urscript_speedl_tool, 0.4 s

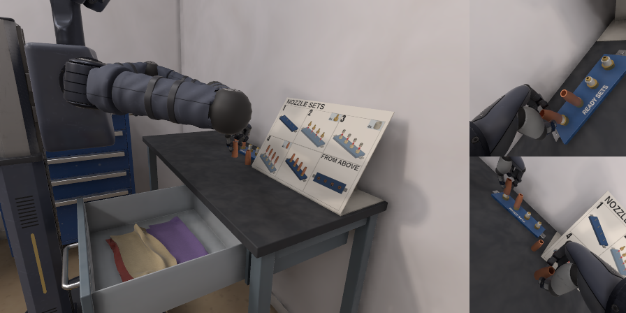R 11 255 936, 0 100 0, 79 0 62, 9, tips 15 29 124, 15 60 126, 7 45 63, -10 42 56, -22 42 51. L 19 273 1263, 8 98 17, -96 12 -25, 9, tips 15 -30 124, 15 -62 125, 7 -45 63, -10 -43 56, -22 -42 51. Base. Camera 1147, 1 30 96, 100 -3 0

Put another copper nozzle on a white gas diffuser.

speedl(in_tool([0.000, 0.000, 0.000, 0.00, 0.00, 0.00]), a=5) # right
rq_move(255) # right
set_thumb([0.000, 0.000, 0.000]) # right
set_index([0.000, 0.000, 0.000]) # right
set_middle([0.000, 0.000, 0.000]) # right
set_ring([0.000, 0.000, 0.000]) # right
set_little([0.000, 0.000, 0.000]) # right
speedl(in_tool([0.004, 0.002, 0.024, 0.00, 0.00, 0.00]), a=5) # left
rq_move(255) # left
set_thumb([0.000, 0.000, 0.000]) # left
set_index([0.000, 0.000, 0.000]) # left
set_middle([0.000, 0.000, 0.000]) # left
set_ring([0.000, 0.000, 0.000]) # left
set_little([0.000, 0.000, 0.000]) # left
set_base([0.000, 0.000, 0.000])
